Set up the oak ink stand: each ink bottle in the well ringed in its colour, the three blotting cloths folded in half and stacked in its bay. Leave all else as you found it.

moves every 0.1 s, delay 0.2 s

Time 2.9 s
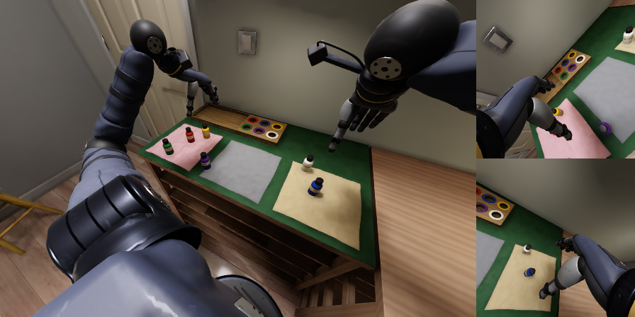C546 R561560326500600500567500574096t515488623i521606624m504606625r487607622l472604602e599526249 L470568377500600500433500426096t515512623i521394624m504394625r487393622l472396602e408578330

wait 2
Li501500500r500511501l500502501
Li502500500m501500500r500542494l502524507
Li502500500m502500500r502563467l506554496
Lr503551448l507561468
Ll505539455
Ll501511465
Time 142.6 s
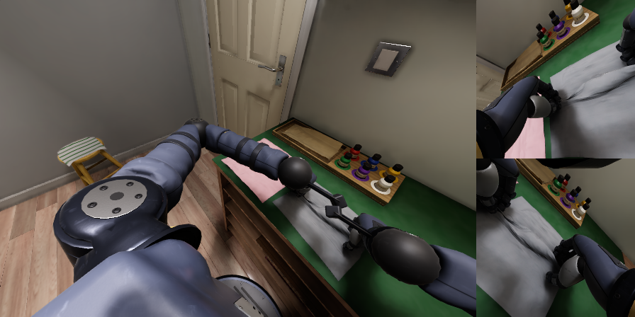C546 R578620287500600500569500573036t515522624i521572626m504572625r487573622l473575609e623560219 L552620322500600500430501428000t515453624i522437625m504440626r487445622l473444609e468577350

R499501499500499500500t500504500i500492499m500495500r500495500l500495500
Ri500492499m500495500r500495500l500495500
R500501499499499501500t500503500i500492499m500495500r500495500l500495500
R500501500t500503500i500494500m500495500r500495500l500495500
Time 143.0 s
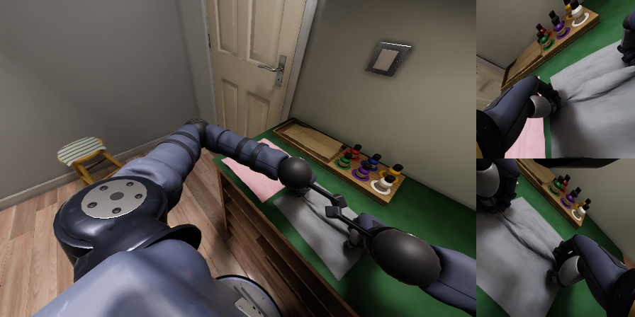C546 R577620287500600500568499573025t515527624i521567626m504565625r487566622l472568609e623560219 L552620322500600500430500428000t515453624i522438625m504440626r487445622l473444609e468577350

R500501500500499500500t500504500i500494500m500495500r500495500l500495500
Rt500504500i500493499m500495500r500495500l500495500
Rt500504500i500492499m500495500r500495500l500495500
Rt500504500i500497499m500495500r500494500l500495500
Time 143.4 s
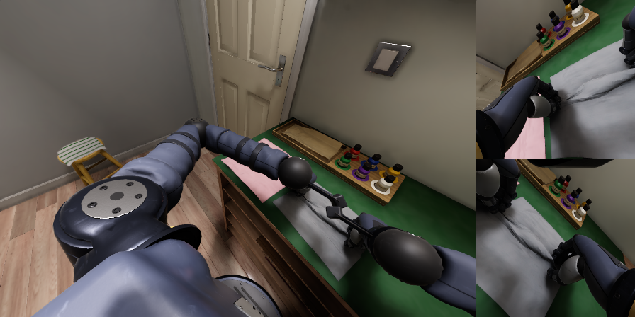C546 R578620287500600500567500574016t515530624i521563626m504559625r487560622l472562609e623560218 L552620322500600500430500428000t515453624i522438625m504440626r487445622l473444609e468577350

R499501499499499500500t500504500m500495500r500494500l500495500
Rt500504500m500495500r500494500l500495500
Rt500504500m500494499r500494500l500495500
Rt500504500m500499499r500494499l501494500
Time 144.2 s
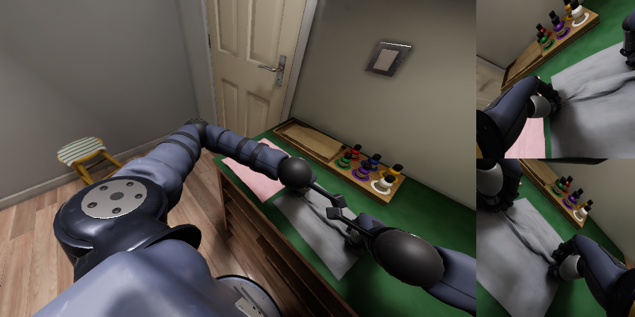C546 R577620287500600500566500575003t515538625i521559625m504553625r487548622l473549609e623560218 L552620322500600500430501428000t515453624i522438625m504440626r487445622l473444609e468577350

Rt500508497i500495499m500497499r500502500l500503500
Rt501514494i499492498m500495498
Rt501518493i499490497m500493498
hold
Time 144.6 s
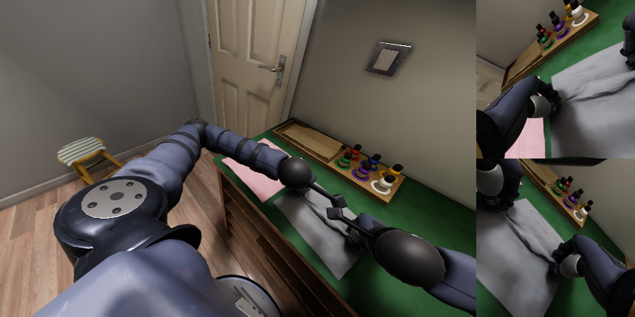C546 R577620287499600500566501575001t515541625i521559625m504554626r487550621l473551609e624560217 L552620322500600500430501428000t515453624i522438625m505440626r487445622l473444609e468577350

hold
R501501499m501494497
Rr500499500 L500500499
R501500500l500499500
R500499500 L500499500
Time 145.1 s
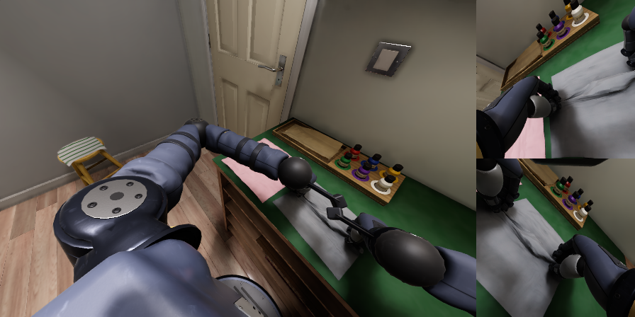C546 R577620287500600500566500575000t516542625i521557625m504553626r487550621l473552609e624559217 L552620322500600500430500428000t515453624i522438625m505440626r487445622l473444609e468577350

R500495500 L500496500
R500491500 L500492500
R501487500 L501487501e502490502
R502484501 L501484501
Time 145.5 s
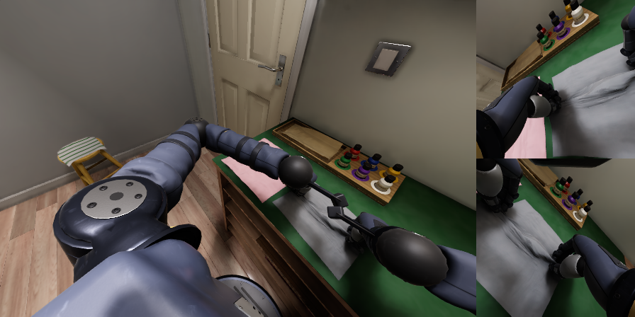C546 R577619287499600500566501575000t516542625i521557625m504554626r487549622l473551609e623559217 L552618322500600500430500428000t515452624i522438625m505440626r487445622l473444609e468577350

R502484501 L501484501
R501486500 L500487500
R500492500 L500492501
L500498500
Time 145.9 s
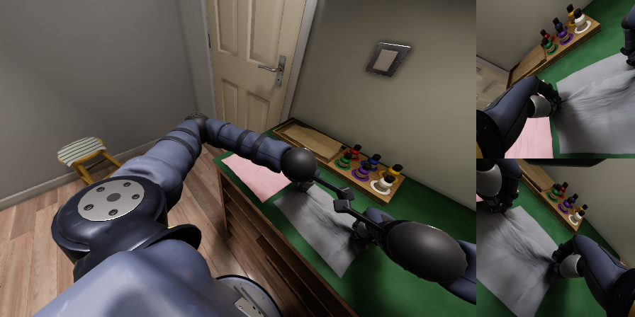C546 R578613287499600500566501575000t516542625i521557625m504554626r487549622l473551609e624555217 L552612322500600500430500428000t515452624i522438625m505441626r487445622l473444609e469573351

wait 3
L500500500
R500495501 L501495501
R502487501 L502487501
R503477502 L503477502
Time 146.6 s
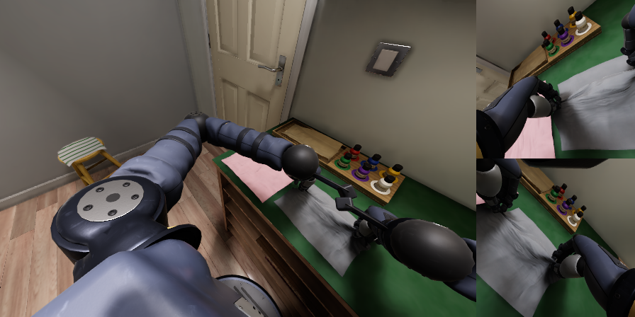C546 R578611287499600500566501575000t516542625i521557625m504554626r487549622l473551609e624554217 L552611322500600500430500428000t515452624i522438625m505441626r487445622l473444609e469572351

R505468504 L504468504
R507462505e499475495 L506462505
R508460505 L508460506
R508459506 L509460506e510477501
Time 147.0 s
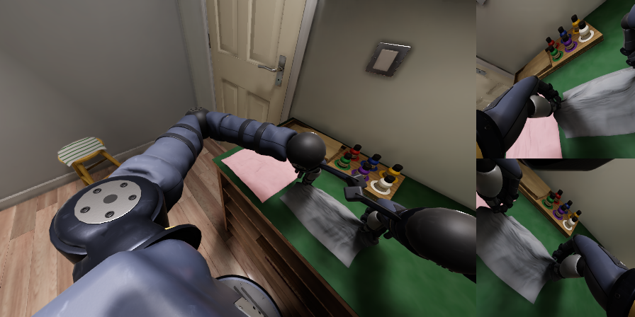C546 R579602289499600500566500575000t516542625i521557625m504554626r487549622l473551609e624549216 L553602323500600500430500428000t515452624i522438625m505441626r487445622l473443609e471568352

R509460507 L509460507e510477500
R510461507 L509460507e511478499
R510463507e499489498 L509462507e510479498
R508469506e497487499 L508469506e508483498
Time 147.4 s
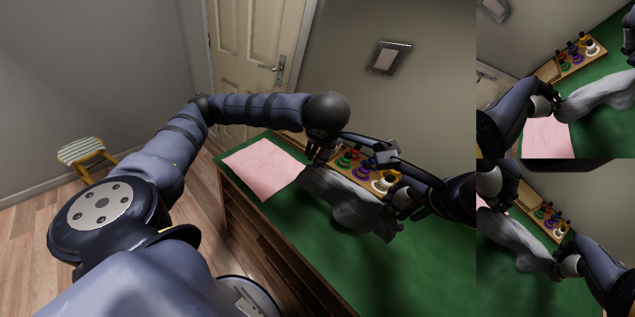C546 R583583291499600500566501575000t516542625i521557625m504554626r487549621l473551609e623539214 L557583326500600500430500428000t515452624i522438625m505441626r487445622l473444609e475558352

R506478505 L506478505e506487498
R503487503 L503487503
R501495501 L501495501
hold
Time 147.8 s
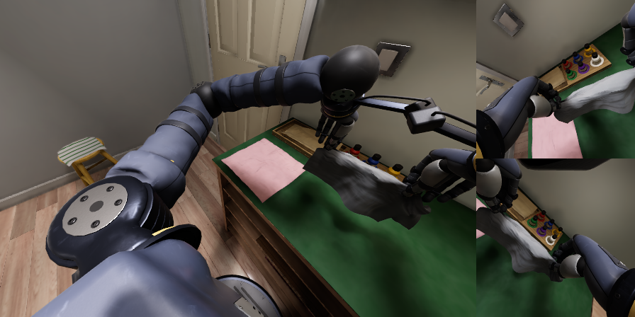C546 R587570294499600500566501575000t516542625i521557625m504554626r487549621l473551609e621533213 L561570329500600500430500428000t515452624i522438625m505441626r487445622l473443609e479550351

hold
hold
hold
hold
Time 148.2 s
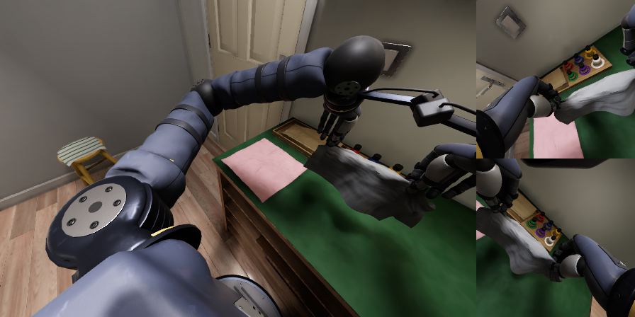C546 R587569294499600500566501575000t516542625i521557625m504554626r487549621l473551609e621532213 L561569329500600500430500428000t515452624i522438625m505441626r487445622l473443609e479549351

hold
hold
hold
hold
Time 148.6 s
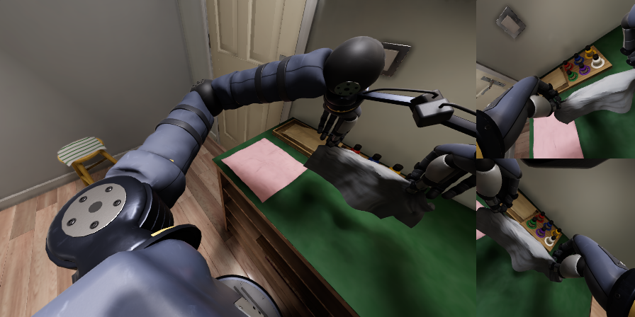C546 R587569294499600500566501575000t516542625i521557625m504554626r487549621l473551609e621532213 L561569329500600500430500428000t515452624i522438625m505441626r487445622l473443609e479550351

hold
B500500501
B500500511
B500500529
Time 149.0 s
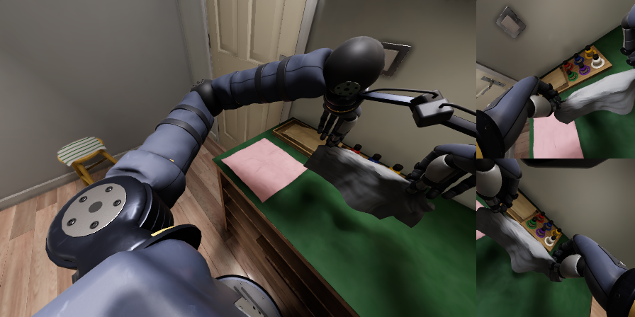C546 R587569294499600500566501575000t516542625i521557625m504554626r487549621l473551609e621532213 L561569329500600500430500428000t515452624i522438625m505441626r487445622l473443609e479550351

R498499501 L499500501499499500500 B500500543
B500500546
L498500502 B500500536
R501500499 B500500517
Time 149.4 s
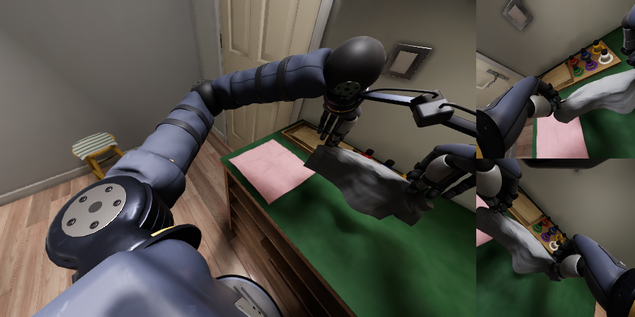C546 R587569294499600500566501575000t516542625i521557625m504554626r487549621l473551609e621532213 L561569329500600500431500428000t515452624i522438625m505441626r487445622l473443609e479550352

L502499497
hold
R501500499
hold
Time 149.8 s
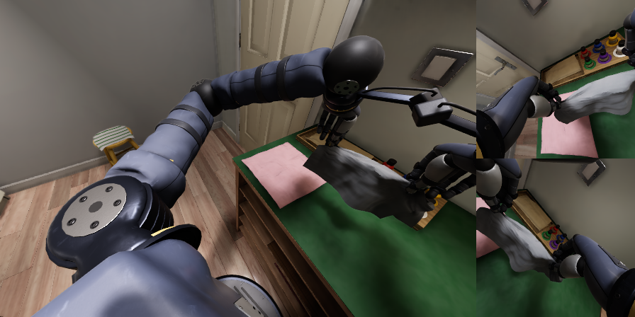C546 R587569294500600500566501575000t516542625i521557625m504554626r487549621l473551609e621532213 L561569329500600499431499428000t515452624i522438625m505441626r487445622l473443609e480550351

L499500501
hold
hold
hold
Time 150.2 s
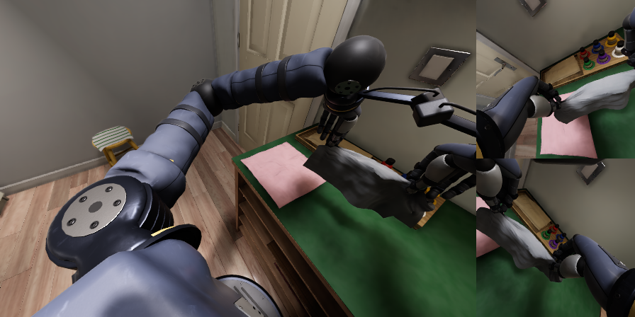C546 R587569294499600500566501575000t516542625i521557625m504554626r487549621l473551609e622532213 L561569329500600499431499428000t515452624i522438625m505441626r487445622l473443609e480550351

hold
hold
hold
hold
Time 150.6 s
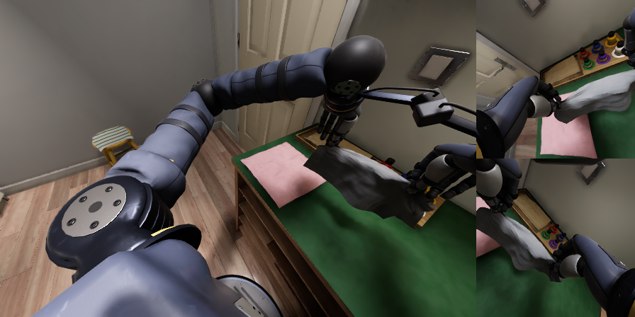C546 R587569294499600500566501575000t516542625i521557625m504554626r487549621l473551609e621532213 L561569329500600500431499428000t515452624i522438625m505441626r487445622l473443609e480550351

hold
hold
hold
hold
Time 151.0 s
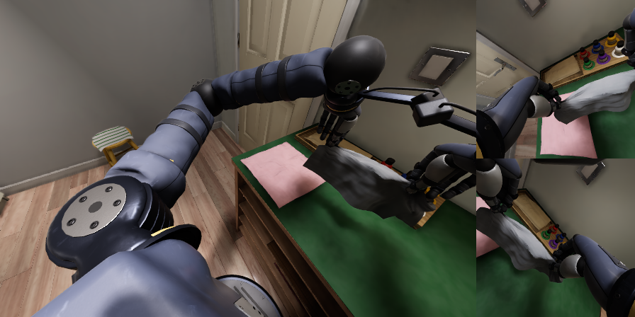C546 R587569294499600500566501575000t516542625i521557625m504554626r487549621l473551609e621532213 L561569329500600500431499428000t515452624i522438625m505441626r487445622l473443609e480550351

R502500509501500499500 L503500510501501499500
R505500520501501498500 L506500522501501498500
R508501533502502497500 L510502534502501497500
R511502542503502496500 L513502544503502496500
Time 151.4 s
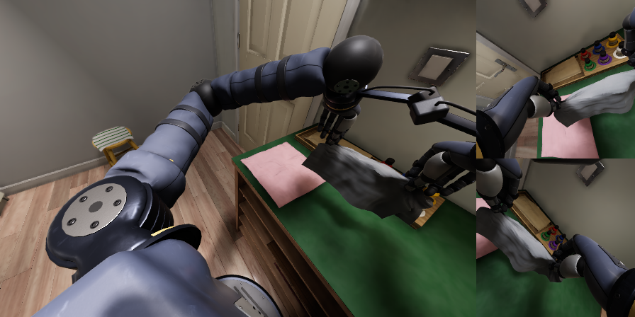C546 R588569297500600501566499575000t516542625i521557625m504554626r487549621l473551609e621532214 L562569332501600500430501428000t515452624i522438625m505441626r487445622l473443609e479550352

R513502545503503496500 L514502549503503496500
R513501546503503496500 L515501549503503495500
R512501547503502495500e493501517 L515501550503503495500e495504501
R512502547504502495500e483501532 L515501550503503495500e498503500
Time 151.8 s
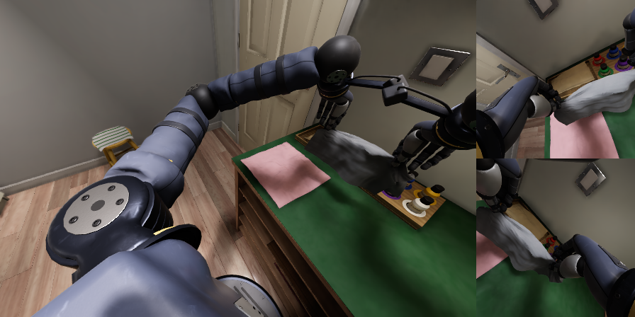C546 R593569315505600504569494572000t516542625i521557625m504554626r487549621l473551609e617533225 L568569351506600504428507431000t515452624i522438625m505441626r487445622l473443609e475553352

R513501548503503495500 L515501550504502495500e503505500
R513502548503503495500 L516502550504502495500e505505500
R514502547504503494500 L516502550504503494500e510503499
R515503545505503494500 L517503549504503494500e513503498
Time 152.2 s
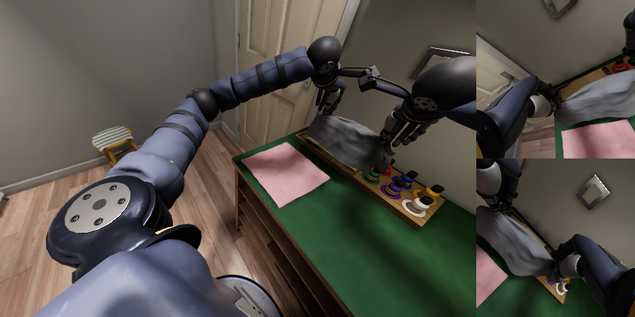C546 R599570336512599507570486570000t516542625i521557625m504554626r487549621l473551609e610533240 L575570373513599508426515434000t515452624i522438625m505441626r487445622l473443609e475555352

R520505543506502492500 L522506545505502492500e517507496
R526509539507501489500 L527509541507501489500e519511495
R531513533509501487500 L532513535508501486500e519514494
R535516528510501485500 L535516529509500485500e521516492
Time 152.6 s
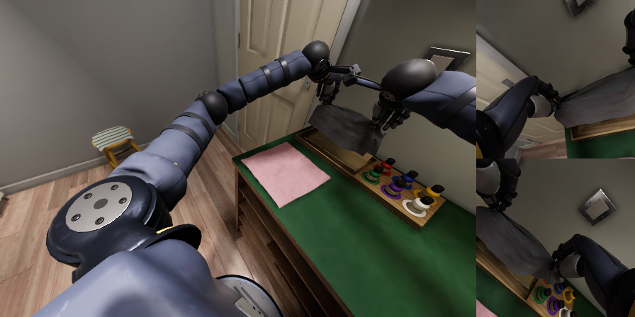C546 R607572356523596513571474566000t516542625i521557625m504554626r487549621l473551609e600536253 L585572394523596513426526439000t515452624i522438625m505441626r487445622l473443609e481557351

R536518523510500484500 L536517524510500484500
R534520519509500485500e494526509 L534520519509500485500
R526524514507500489500e495530507 L526525514507499489500
R517529509504500493500 L516528509505499493500
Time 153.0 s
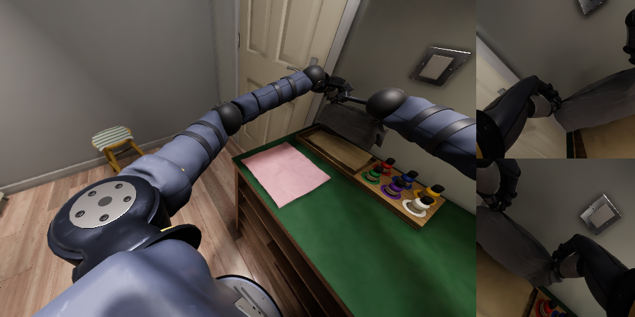C546 R622579368543587525563451561000t516543624i521557625m504554626r487549621l473551609e594544260 L600579407543587524433549444000t515452624i522438625m505441626r487445622l473443609e491563348

R508529503 L506528504502500496500
R499527498 L499526499
R491525494501500501500 L491524494500500500500
R485524490500500502500 L485524491499500502500
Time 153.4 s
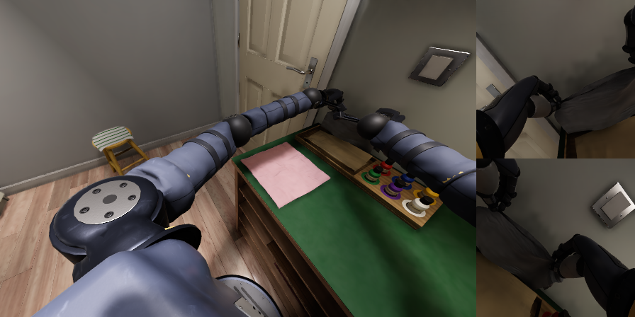C546 R628591372550581529558443558000t516543624i521557625m504554626r487549621l473551609e591555263 L606591410551581529438558447000t515452624i522438625m505441626r487445622l473443609e498570343

R481523489499500502500 L481523490
R481523488499500502500e505500497 L480523489499500502500
R480523488499500502500 L480523489499500502500
R481522488498501502500 L481522489499500502500
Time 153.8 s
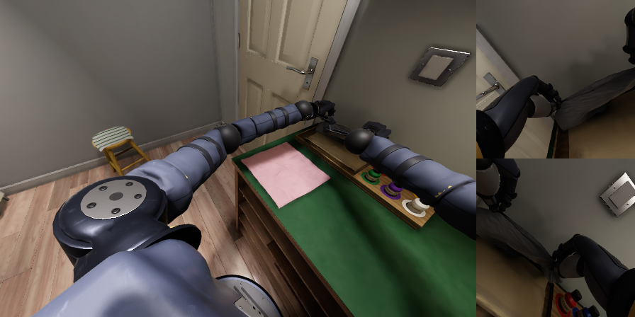C546 R621602368548583529560445558000t516543624i521557625m504554626r487549621l473551609e594559261 L600602406549582528437556446000t515452624i522438625m505441626r487445622l473443609e490578345

R481521488 L481521489498500502500
R482519489499500502500 L482519489499500502500
R485514490 L484514491
R487509492 L487510492e484505501
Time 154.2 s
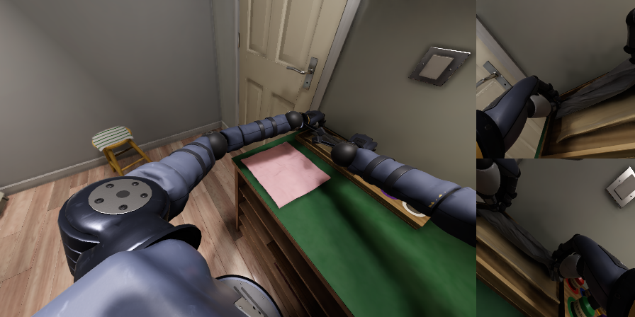C546 R612611363547584527561447559000t516543624i521557625m504554626r487549621l473551609e595560260 L591611401547584527436553445000t515452624i522438625m505441626r487445622l473443609e479586345

R488507493 L489507493499500500500e486503501
R490507494 L490507495
R494504496 L493504497
L498501499
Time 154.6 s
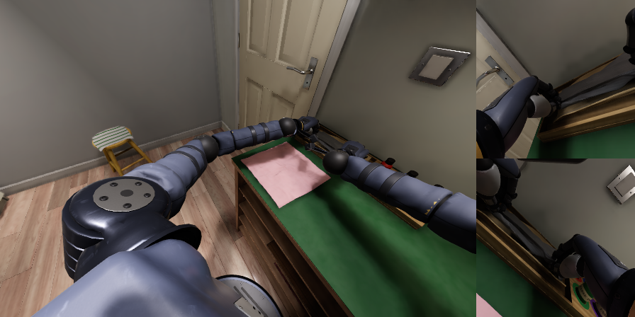C546 R607615359546585527562448559000t516543624i521557625m504553626r487549621l473551609e596562259 L585615398546585527435553445000t515452624i522438625m505441626r487445622l473443609e472589346

hold
hold
Rl500501500 L500500500
R500498500t500510496i500495498m500497498r500503500l499503500 L499499500t501494497i499507498m500503498r500499500l500498500
R498496499t499498498i500500499m500503499r500509500l499507500 L498497499t500506500i499503499m500500499r500495500l500495500
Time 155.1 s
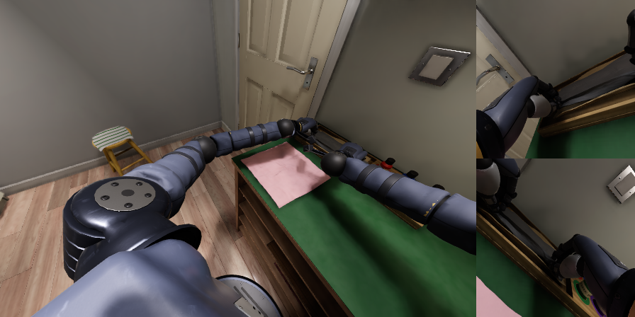C546 R606616359546585527562448559000t516543624i521557625m504554626r487549621l473551609e596562259 L584616397546585526435552445000t515452624i522438625m505441626r487445622l473443609e470590345

R495494496t499491500i500504500m500507500r500511500l500510500 L495494497t500515501i499501500m499498500r500493500l500494500
R489491493t499489500m500508500r500509500l500508500 L489491494t500515501l500495500
R484487491r500506500l500507500 L484487491t500512501
R482483490t500496500m500502500l500504500 L483483489t500505500i500499500m500499500
